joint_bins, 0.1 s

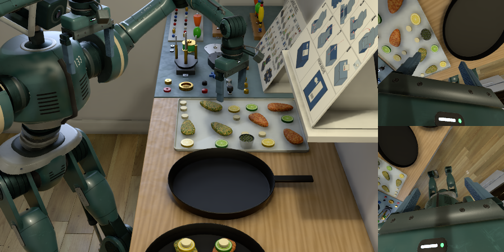R joints 158 15 -117 77 -27 105 -126, 346 -67 475, 0 0 -100, 0 -100 0, 110. L joints -28 125 30 96 120 -84 21, 438 381 236, 1 -1 -100, -2 -100 1, 94. Torso joints 394. Base. Camera 1280 -796 1014, -55 64 -53, 76 65 -1

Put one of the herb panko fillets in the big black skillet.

128 128 128 128 128 128 128 255 130 121 124 134 122 130 125 191 128 128 128 128
